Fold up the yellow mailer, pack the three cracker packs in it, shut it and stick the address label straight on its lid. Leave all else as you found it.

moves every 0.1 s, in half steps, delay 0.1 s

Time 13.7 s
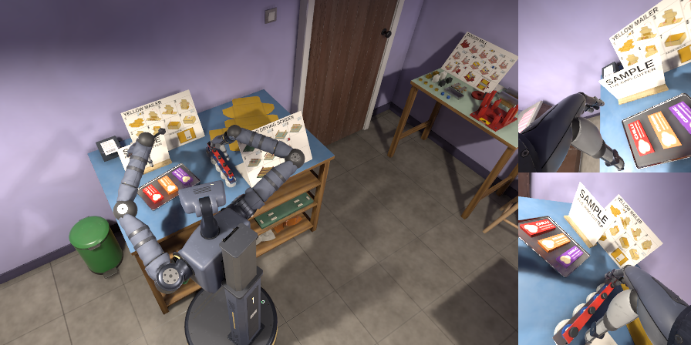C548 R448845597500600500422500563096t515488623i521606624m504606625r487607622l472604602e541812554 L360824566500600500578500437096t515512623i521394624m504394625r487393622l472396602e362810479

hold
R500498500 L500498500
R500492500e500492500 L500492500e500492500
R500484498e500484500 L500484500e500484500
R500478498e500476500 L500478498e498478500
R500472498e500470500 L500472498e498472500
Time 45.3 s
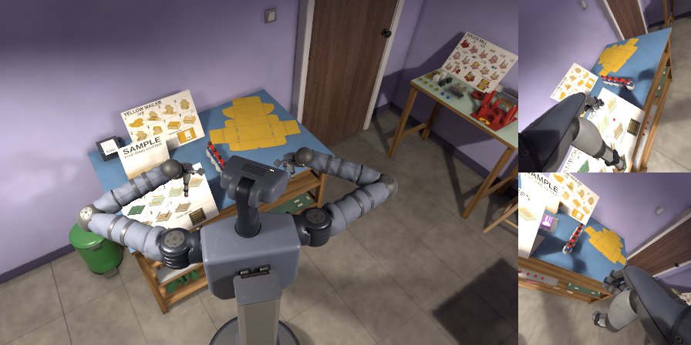C548 R540801515500600500479500598045t515516624i521577626m503577625r488577622l473579610e621763453 L433796502500600500487500401096t515512623i521394624m504394625r487393622l472396602e363762438

B459503440
B463503445
B468502453
L498502500 B473502463
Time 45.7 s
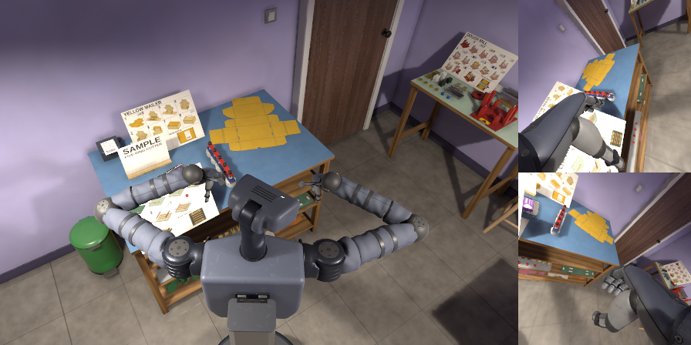C548 R563801487500600500497500600045t515516624i521577626m503577625r488577622l473579610e630763413 L455796494500600500469500405096t515512623i521394624m504394625r487393622l472396602e373762444

R497500505 L496502503 B479501470
B485501478
R497502505 L497502505 B491501487
R497502505 L497502505 B498501493
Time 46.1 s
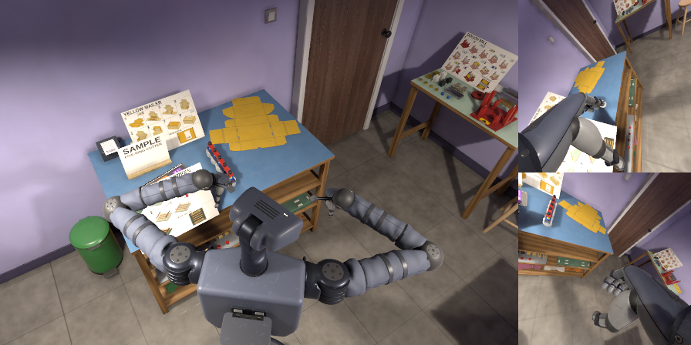C548 R570801473500600500505500600045t515516624i521577626m503577625r488577622l473579610e632763397 L464796488500600500461500408096t515512623i521394624m504394625r487393622l472396602e377762444

R497502505 B504501492
B510501484
B516500473
R505502503 B521500463
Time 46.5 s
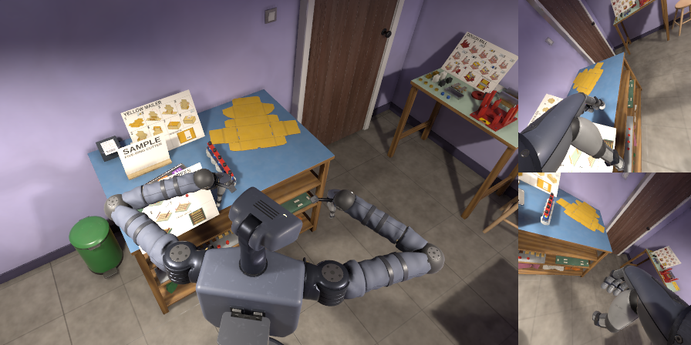C548 R571801474500600500507500600045t515516624i521577626m503577625r488577622l473579610e632764398 L465796490500600500460500408096t515512623i521394624m504394625r487393622l472396602e378762447

R507502503 B526500455
B531499448
R502500500 L502500502 B536498439
B541498433
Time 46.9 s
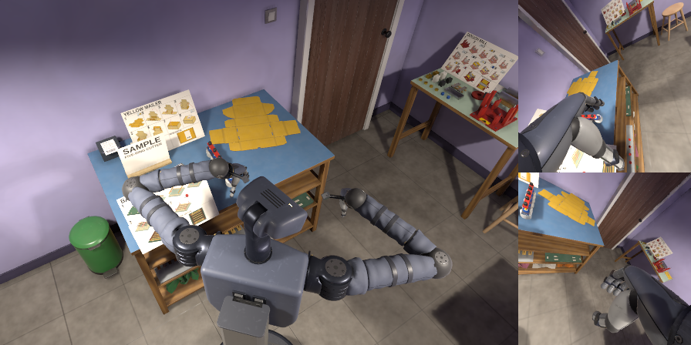C548 R588801475500600500520500598045t515516624i521577626m503577625r488577622l473579610e639763390 L485796505500600500448500415096t515512623i521394624m504394625r487393622l472396602e396762479

B545497429
R504502501 L505502503 B548496423
L506502501500502500500 B550496419
B552495418
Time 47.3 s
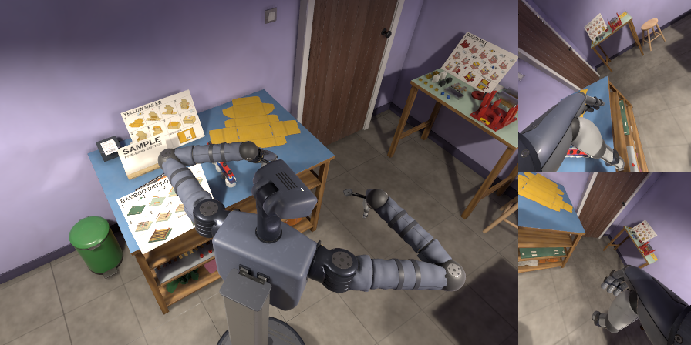C548 R610801473500600500538500593045t515516624i521577626m503577625r488577622l473579610e644763381 L514796522500600500433500425096t515512623i521394624m504394625r487393622l472396602e418762508

B554495416
L502498498 B555495416
B556495417
B555495417
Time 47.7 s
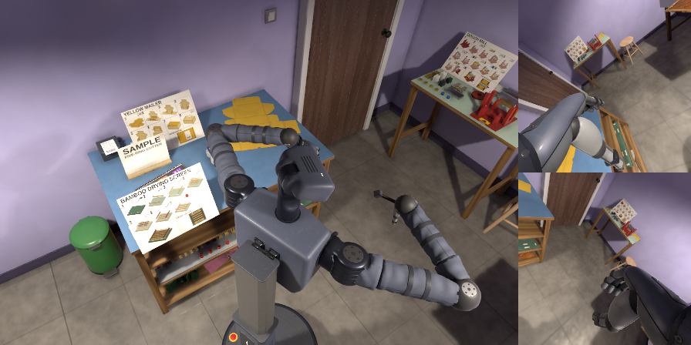C548 R642802462500600500562500579045t515516624i521577626m503577625r488577622l473579610e649763363 L564797535500600500415500447096t515512623i521394624m504394625r487393622l472396602e474762553

B554495420
B552495424
B550495428
B546496433
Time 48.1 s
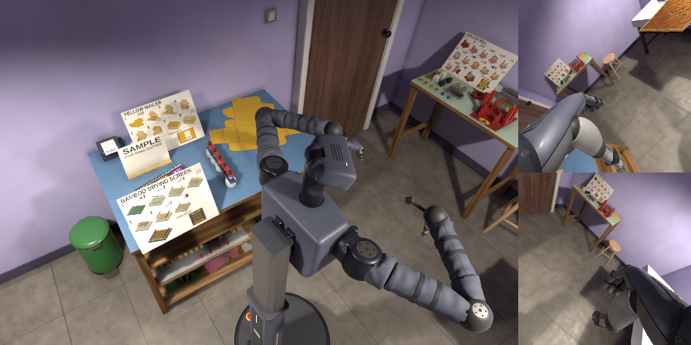C548 R667802445500600500579500561045t515516624i521577626m503577625r488577622l473579610e650763348 L609797536500600500405500470096t515512623i521394624m504394625r487393622l472396602e525762574

B543496439
L496498499 B539497445
B535497451
R498498500 B530497458
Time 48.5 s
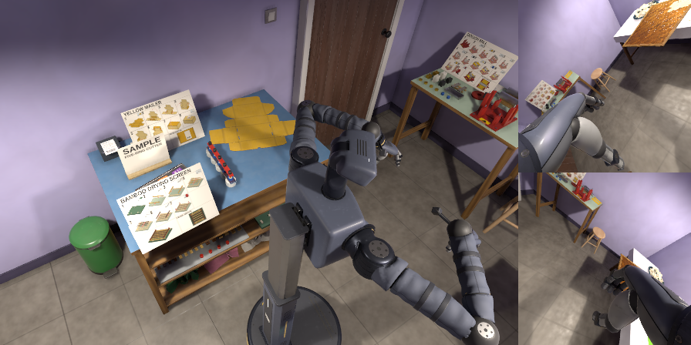C548 R684802429500600500589500545045t515516624i521577626m503577625r488577622l473579610e648763337 L644797529500600500401500488096t515512623i521394624m504394625r487393622l472396602e566762582

L496498499 B525498466
B519498476
Re500492500 B513498482
R495498503 B507498489
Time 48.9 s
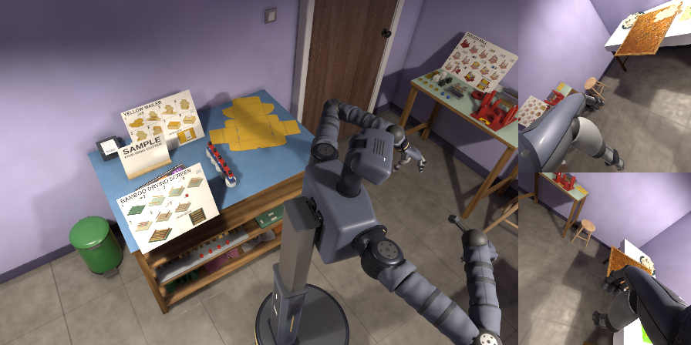C548 R691802420500600500593500537045t515516624i521577626m503577625r488577622l473579610e647763333 L660797523500600500400500498096t515512623i521394624m504394625r487393622l472396602e584762583

L493500504500498500500 B503498497
B502498503
B504498508
L502500500 B508499515
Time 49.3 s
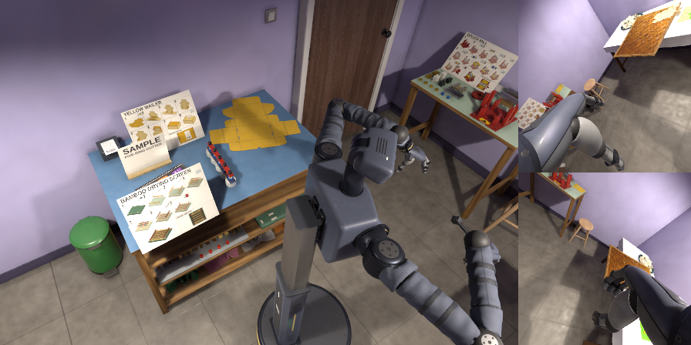C548 R692801419500600500593500536045t515516624i521577626m503577625r488577622l473579610e649763333 L662796523500600500400500498096t515512623i521394624m504394625r487393622l472396602e587762584

B511499523
R505502503 L505502503 B514499531
R503500505500498500500 B516499538
B519499546
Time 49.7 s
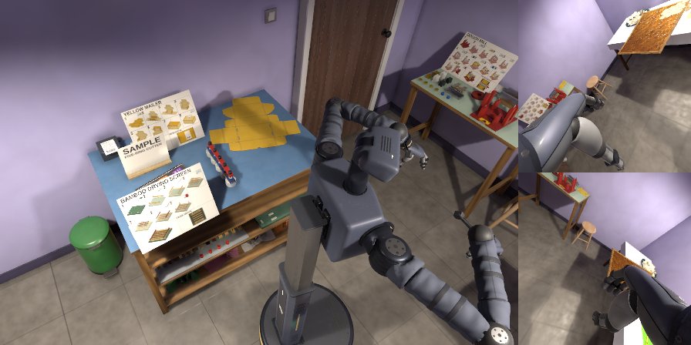C548 R699802429500600500591500541045t515516624i521577626m503577625r488577622l473579610e663763341 L663797530500600500400500492096t515512623i521394624m504394625r487393622l472396602e583762587

B522500553
L498500502 B525500559
B527501565
B529501571
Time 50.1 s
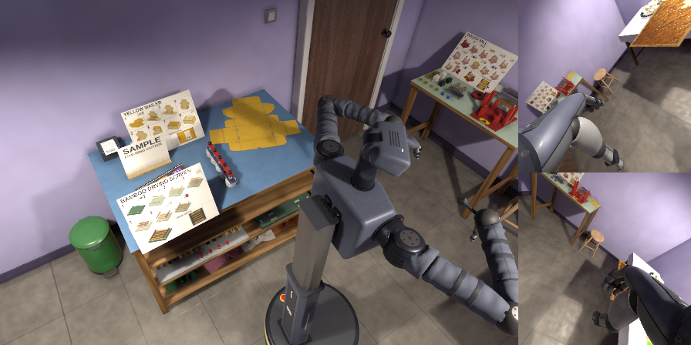C548 R709801449500600500585500553045t515516624i521577626m503577625r488577622l473579610e686763359 L660796545500600500402500479096t515512623i521394624m504394625r487393622l472396602e572762592

R499500504 B532502576
B534503579
B535503583
B537504584
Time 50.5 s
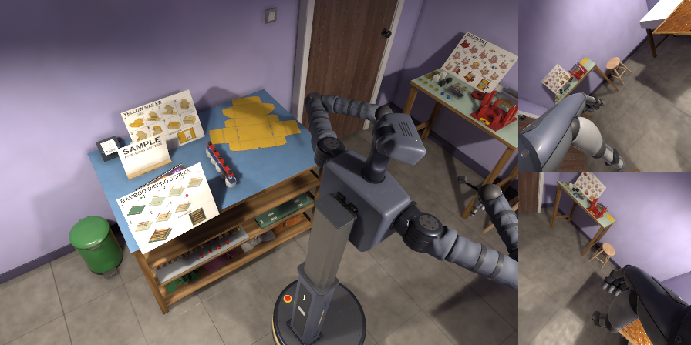C548 R718802484500600500572500569045t515516624i521577626m503577625r488577622l473579610e715763391 L651796567500600500408500460096t515512623i521394624m504394625r487393622l472396602e555762595

B539504586
B540504586
L498500502 B541505587
B542505589
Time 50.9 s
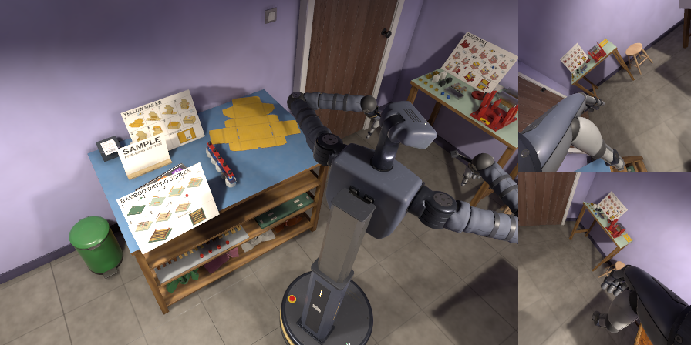C548 R721802520500600500556500583045t515516624i521577626m503577625r488577622l473579610e734763424 L637796588500600500419500442096t515512623i521394624m504394625r487393622l472396602e540762596

B542505587
B542505586
B543505586
B543505585
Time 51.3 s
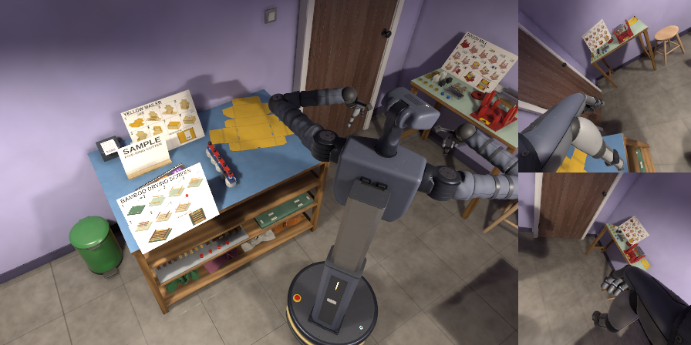C548 R710802572500600500529500596045t515516624i521577626m503577625r488577622l473579610e752763490 L611796612500600500440500420096t515512623i521394624m504394625r487393622l472396602e513762589

B542505583
B541505582
B541505579
B541505577
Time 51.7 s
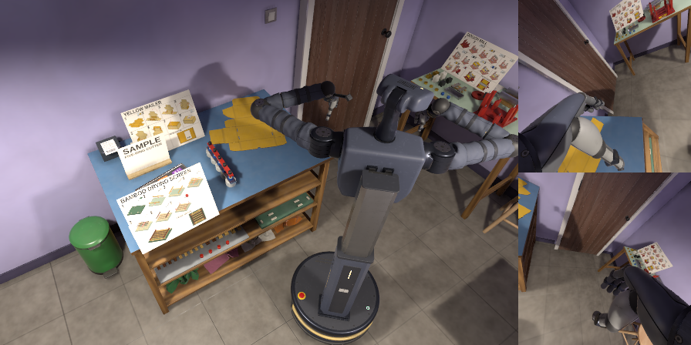C548 R689802613500600500503500600045t515516624i521577626m503577625r488577622l473579610e751763545 L583797625500600500463500407096t515512623i521394624m504394625r487393622l472396602e494762578

B539504574
B537504572
B536504570
B535504567
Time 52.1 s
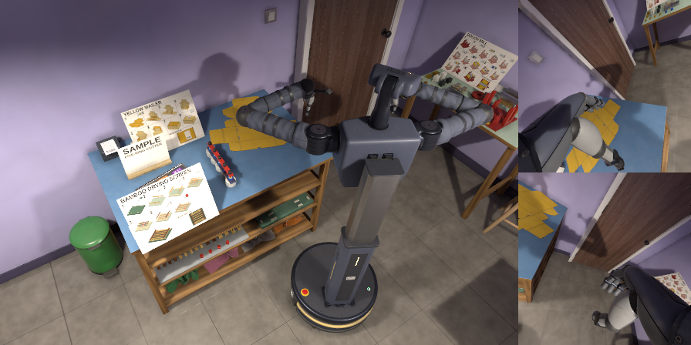C548 R662802644500600500479500598045t515516624i521577626m503577625r488577622l473579610e738763592 L555797632500600500486500401096t515512623i521394624m504394625r487393622l472396602e481762565

B533504563
R500500498 L500500498 B531503558
B528503552
B526503547
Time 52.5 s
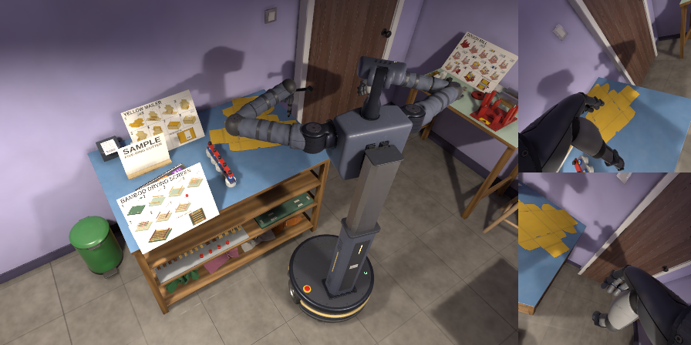C548 R632802665500600500460500592045t515516624i521577626m503577625r488577622l473579610e719763629 L530797631500600500506500400096t515512623i521394624m504394625r487393622l472396602e472762551

B524502542
R502498498 B521502536
B519502532
L502498500 B516502528
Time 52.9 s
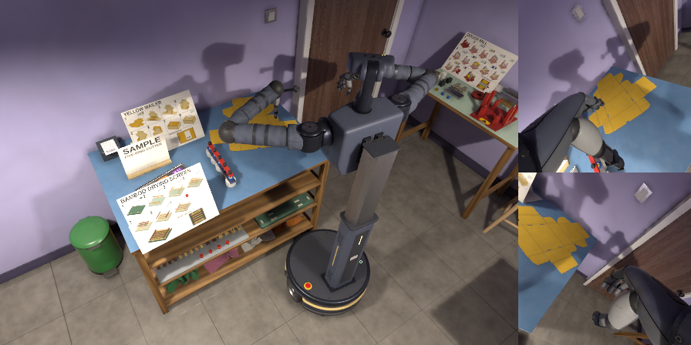C548 R609802677500600500447500585045t515516624i521577626m503577625r488577622l473579610e701763652 L514797628500600500521500402096t515512623i521394624m504394625r487393622l472396602e467762541

B513501522
B511501517
R505498497 L504498499 B508501514
B505501509
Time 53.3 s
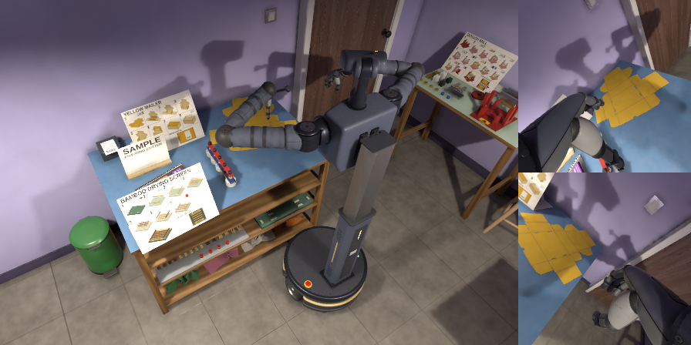C548 R597802681500600500441500581045t515516624i521577626m503577625r488577622l473579610e692763661 L505796626500600500528500404096t515512623i521394624m504394625r487393622l472396602e465762537

B502501505
hold
hold
hold
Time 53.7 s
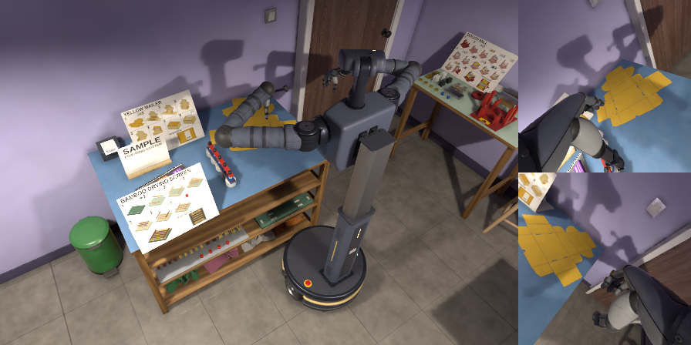C548 R596802682500600500440500580045t515516624i521577626m503577625r488577622l473579610e692763662 L504796626500600500528500404096t515512623i521394624m504394625r487393622l472396602e465762537

hold
hold
hold
hold
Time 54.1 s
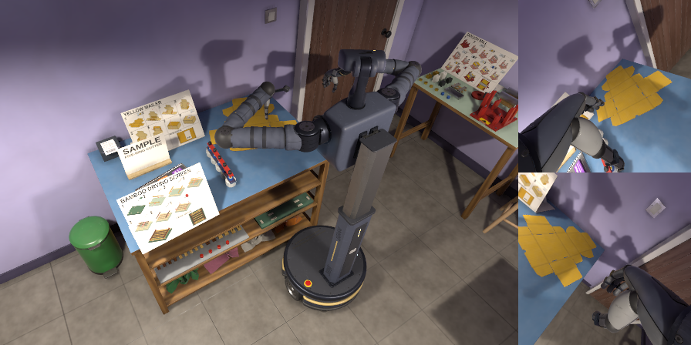C548 R596802682500600500440500580045t515516624i521577626m503577625r488577622l473579610e691763663 L504796626500600500529500404096t515512623i521394624m504394625r487393622l472396602e465762536

hold
B500500500
Li499500500m500513500r500505501
Li497500500m500539491r500528499l501515506
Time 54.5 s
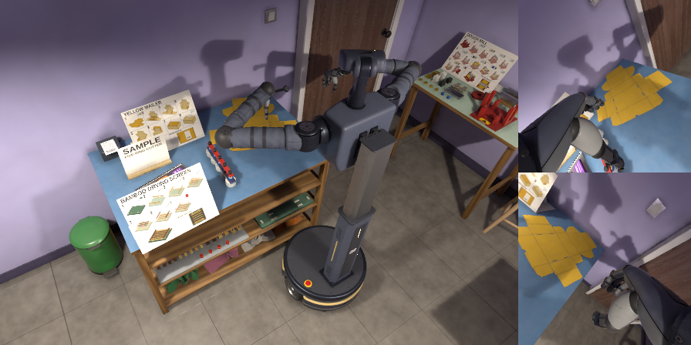C548 R596802682500600500440500580045t515516624i521577626m503577625r488577622l473579610e691763663 L504796625500600500529500404096t515512623i521394624m504394625r487393622l472396602e465762536

Li495500500m501557468r501560478l505546502
Li495500500m502547453r502559452l507563478
Lm502524459r503535447l506548454
Lr502509466l503520458
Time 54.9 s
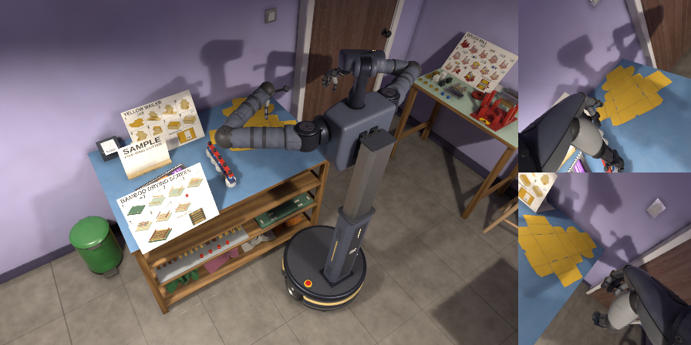C548 R596802682500600500440500580045t515516624i521577626m503577625r488577622l473579610e691763663 L504796625500600500529500404072t515512623i516395624m505454587r490458589l477453595e465762536

Ll500500479
Ll500498494
Lr500500499l501499497
Ll501500497
Rt500498501i499504501m501497499r500499500 Ll500500499
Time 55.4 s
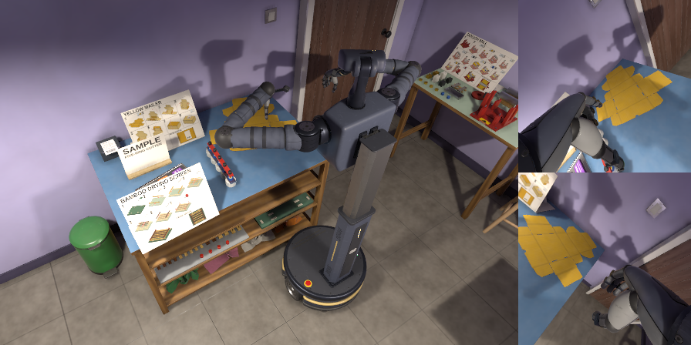C548 R596802682500600500440500580045t515516624i521577626m503577625r488577622l473579610e691763663 L504796626500600500529500404072t515512623i515395624m506457574r490460567l479460561e465762536

Rt500490502i498513502m501484490r500490498l500496500 Ll500501499
Rt500480501i496522500m502470471r501470479l504475492
Rt501477499i496523497m502471460r502465459l506462474
Rt500481497i496516496m502485465r502477453l505467457
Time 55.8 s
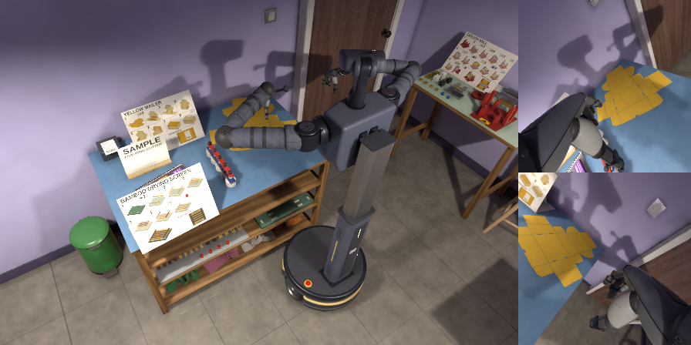C548 R596802682500600500440500580060t515498625i517598626m505548598r489548601l477554601e691763663 L504796626500600500529500404072t515512623i515395624m506457574r490460566l478461560e465762536

Rm501496478r502491469l502484461
Rt500496499m500499490l501497479
Rm500499495r500500497l500501491
Rm500500498r500501495
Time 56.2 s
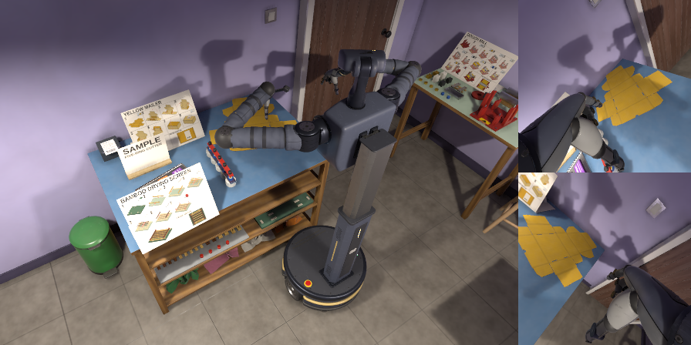C548 R596802682500600500440500580071t515488623i515606624m506543576r490539570l479538563e691763663 L504796626500600500529500404072t515512623i515395624m506457574r490460566l478461559e465762536

Rr500500498l501500498
R500502500r500500498l501500499 L500502500
R500508500r500500499e500508500 L500508500e500508500
R500516500e500516500 L500516500e500516500
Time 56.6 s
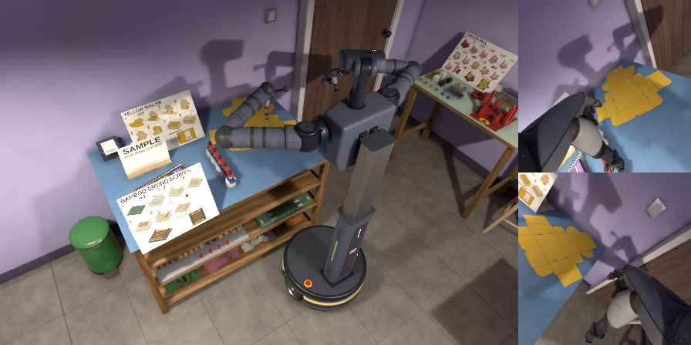C548 R596802682500600500440500580071t515488623i515606624m506544575r490540567l479539560e691763663 L504797626500600500529500404072t515512623i515395624m506457574r490460566l478461559e465762536

R500524500e500526500 L500524500e500526500
R500532500e500534500 L500532500e500534500
R500540500e500538500 L500540500e500538500
R500548500e500542500 L500548500e500544498
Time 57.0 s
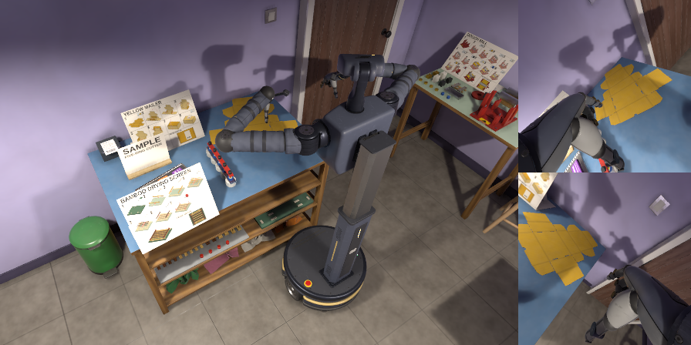C548 R596810682500600500440500580071t515488623i515606624m506544575r490540567l479539560e691770663 L504804626500600500529500404072t515512623i515395624m506457574r490460566l478461559e465769536

R500552500e502546500 L500552500e500548498
R500550500e500548500 L500550500e500548500
R500546500e500546500 L500546500e500546500
R500542500e500544500 L500542500e500544500
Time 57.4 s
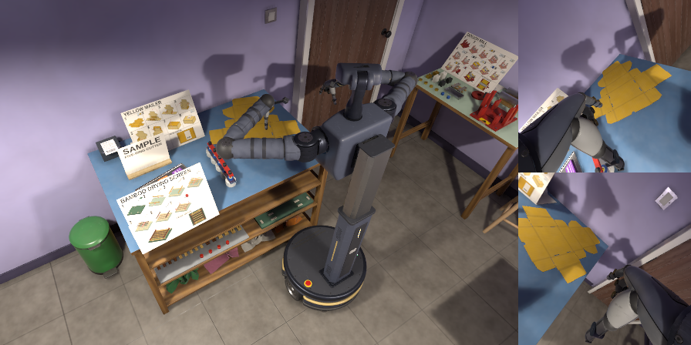C548 R596821682500600500440500580071t515488623i515606624m506544575r490540567l479539560e691780662 L504815626500600500529500404072t515512623i515395624m506457574r490460566l478461559e465780536

R500538498e500542500 L500538500e500540500
R500534498e498534502 L500534500e500532500
R500538500e500536500 L500536498e500536500
R500544500e502544500 L500544498e500546500
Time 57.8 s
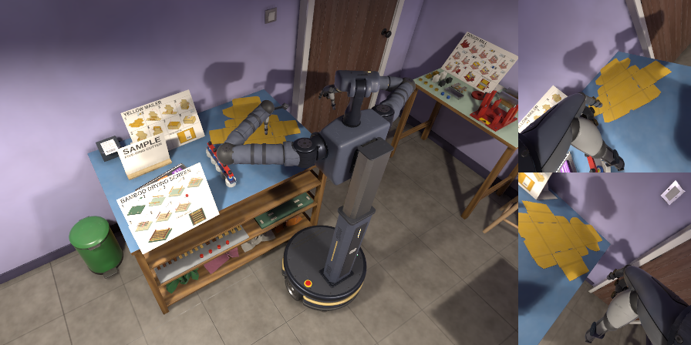C548 R596829682500600500440500580071t515488623i515606624m506544575r490540567l479539560e691789663 L504824625500600500529500404072t515512623i515395624m506457574r490460566l478461559e465788536

R500546500e500546500 L500548500e500548500
R500542500e500544500 L500544500e500544500
R500542500e500544500 L500542500e500542500
R500542500e500544500 L500542500e500542500
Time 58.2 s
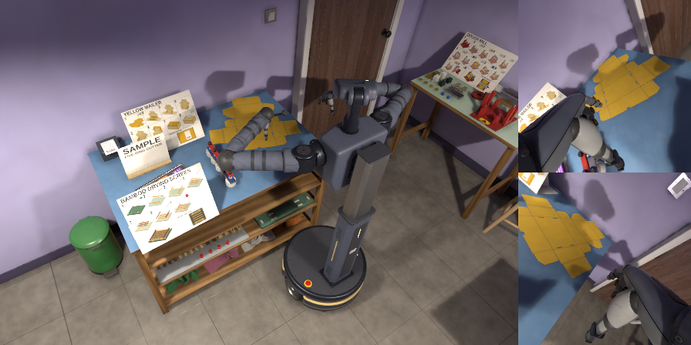C548 R596838682500600500440500580071t515488623i515606624m506544575r490540567l479539560e691796662 L504833626500600500529500404072t515512623i515395624m506457574r490460566l478461559e465796536

R500540500e500540500 L500540500e500540500
R500538500e500536500 L502536500e500538500
R500532500e500532500 L502532500e498532500
R500534498e500536500 L500534500e498534500
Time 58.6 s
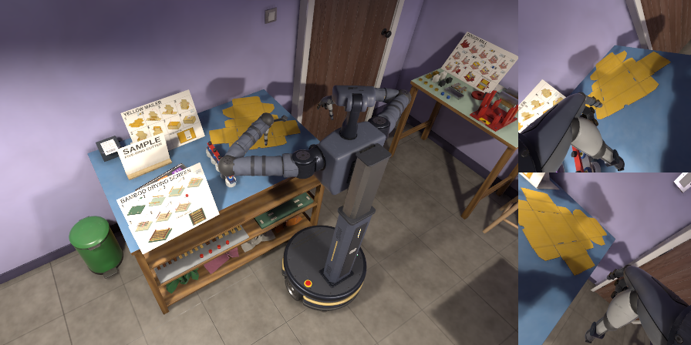C548 R596847682500600500440500580071t515488623i515606624m506544575r490540567l479539560e691807662 L504842626500600500529500404072t515512623i515395624m506457574r490460566l478461559e465806536

R502540500e500544500 L500540500e500542500
R502546500e502546500 L500546500e500548500
R500546500e500544500 L500546500e500546500
R500544500e500544500 L500544500e500544500
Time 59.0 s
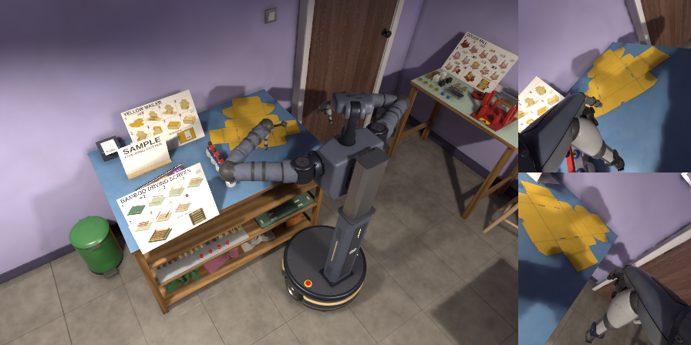C548 R596857682500600500440500580071t515488623i515606624m506544575r490540567l479539560e692816662 L504852626500600500529500404072t515512623i515395624m506457574r490460566l478461559e465816536

R500542500e500544500 L500542500e500544500
R500540500e500542500 L500540500e500542500
R500536500e500536500 L500536500e500536500
R500528500e500530500 L500528500e498528498
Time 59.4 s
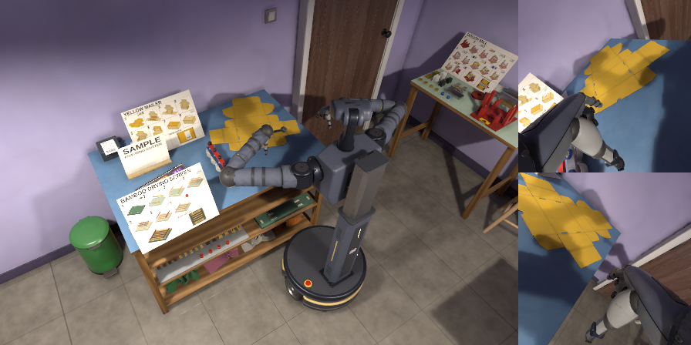C548 R596865682500600500440500580071t515488623i515606624m506544575r490540567l479539560e692824662 L504859626500600500529500404072t515512623i515395624m506457574r490460566l478461559e465823536

R500518498e498526500 L500518498e498524500
R500508498 L500508498e500516500
hold
hold
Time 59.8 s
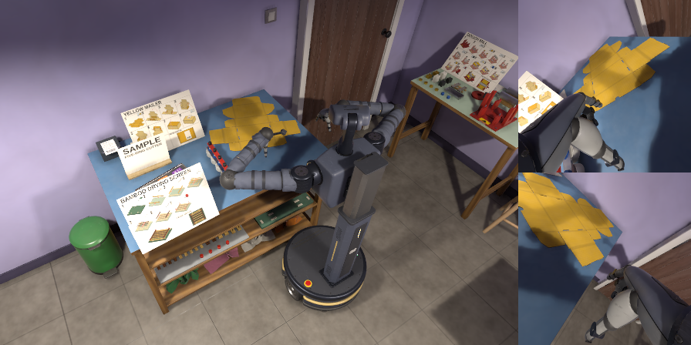C548 R596868682500600500440500580071t515488623i515606624m506544575r490540567l479539560e691829663 L504862625500600500529500404072t515512623i515395624m506457574r490460566l478461559e465828536

hold
hold
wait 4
R458506496500496500500 L488510543500498500500
R417514493500490500500 L475520587500494500500
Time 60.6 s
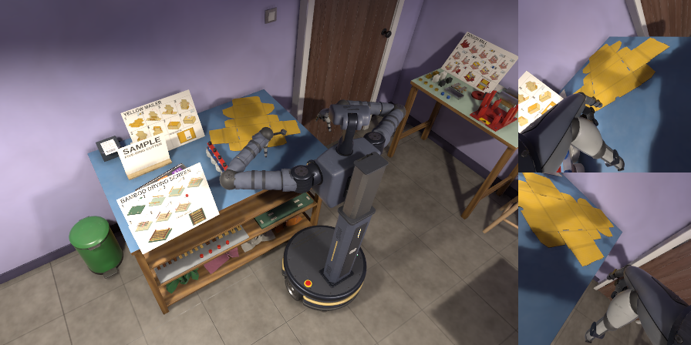C548 R596868682500600500440500580071t515488623i515606624m506544575r490540567l479539560e691829663 L504863625500600500529500404072t515512623i515395624m506457574r490460566l478461559e465828536

R397518495500488500500 L468528605500494500500
R397518495500490500500 L468528605500494500500
R402514490500490500500e403508534 L472524600502494500500e515506574
R403512487500490502500e403504526 L472520600502494502500
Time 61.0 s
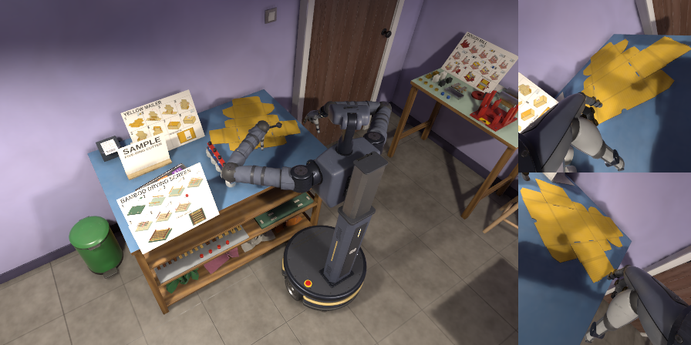C548 R575871680500600500434500575071t515488623i515606624m506544575r490540567l479539560e672832673 L498868646500600499533499405072t515512623i515395624m506457574r490460566l478461559e467831553

R402512490500490502500 L472522600502494502500
R402516492500488502500 L472526602502494502500
R402516492500488500500 L470526602502494502500
R402514490500490500500 L470522602502494502500
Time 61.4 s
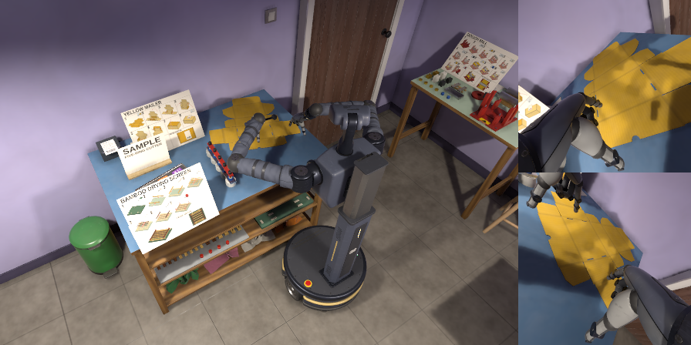C548 R554874678500600500428500569071t515488623i515606624m506544575r490540567l479539560e651834677 L492873667500600499537499407072t515512623i515395624m506457574r490460566l479461559e472833569

R402514490500490502500 L472522602502494502500
R404516489502490502500e414502491 L472522600502494502500
R411514492502490502500 L472522594502494502500
R417510493500490502500 L475518587502494502500
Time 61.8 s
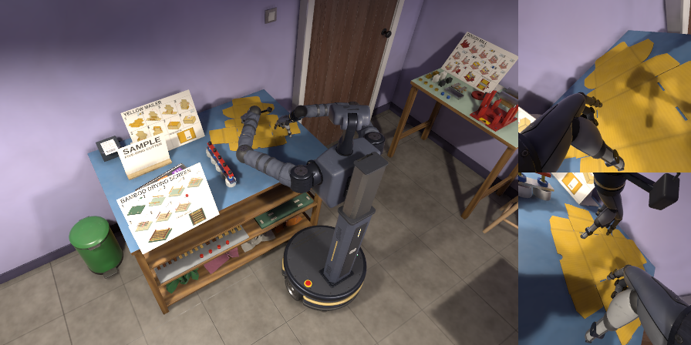C548 R530878675501600500422501563071t515488623i515606624m506544575r490540567l479539560e626835675 L485879692501600499541499409072t515512623i515395624m506457574r490460566l478461559e487835592

R417512493500490502500 L482514563502494502500
R411514492500490502500 L492504530
R427512493500492502500
R464504493 L498498498
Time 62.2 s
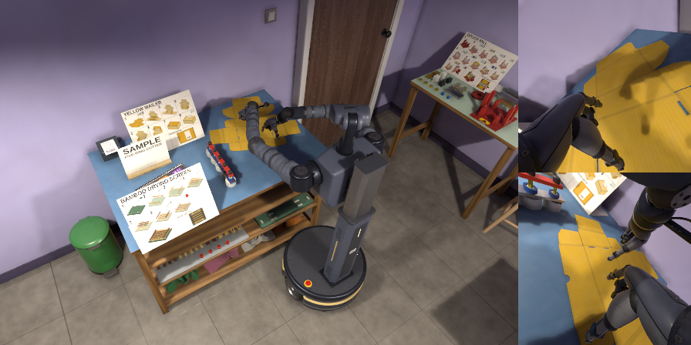C548 R511881674501600499418501557071t515488623i515606623m506544575r490540567l479539560e610837670 L482881703500600499544499410072t515512623i515395624m506457574r490460566l478461559e496835600

hold
R505498503
R503500504
hold
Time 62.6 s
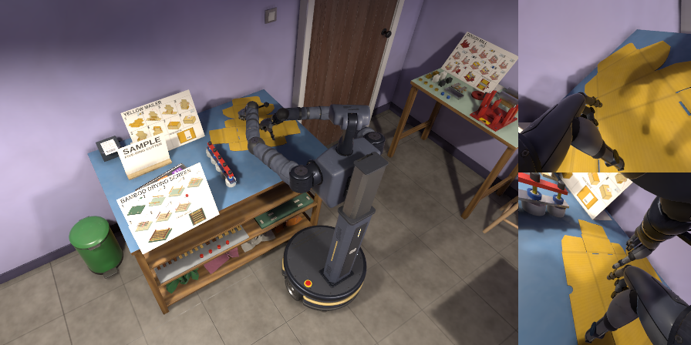C548 R509881673500600500417500556071t515488623i515606624m506544575r490540567l479539560e610837669 L482881703500600500544500410072t515512623i515395624m506457574r490460566l478461559e496835600

hold
R498500500 L500500500
R498500502 L500500502
hold
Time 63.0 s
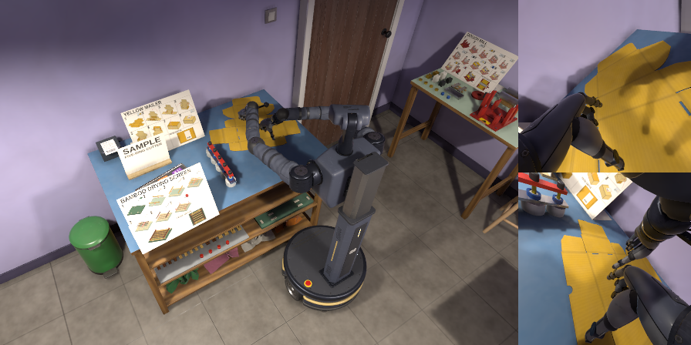C548 R508881673500600500417500556071t515488623i515606623m506544575r490540567l479539560e609837669 L481881703500600500544500410072t515512623i515395624m506457574r490460566l478461559e496835600

hold
R500500500
hold
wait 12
R500538500e500514498 L502540498
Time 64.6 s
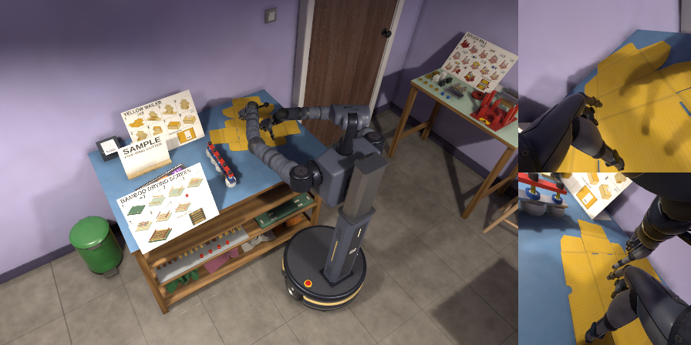C548 R508881674500600500417500556071t515488623i515606623m506544575r490540567l479539560e609837669 L481881703500600500544500410072t515512623i515395624m506457574r490460566l478461559e496835600

R502574498e501532496 L502576498
R500576498e501536494 L500576500
R500554500 L500552502
R502526500 L500526500
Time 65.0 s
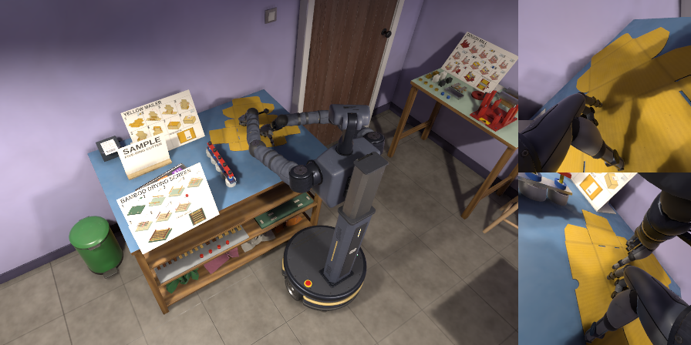C548 R508894674500600500417500556072t515488623i515606623m506544575r490540567l479539560e610842669 L481894703500600500544500410072t515513623i515394624m506457574r490460566l478461559e498840600

R507516496 L503516495
R523518491500498498500 L518518486498498498500e480506482
R543518481500494498500i501498501 L535518472498494500500e463502469
R558516474500492500500t502499500 L545516462500492500500t503501500e460508465
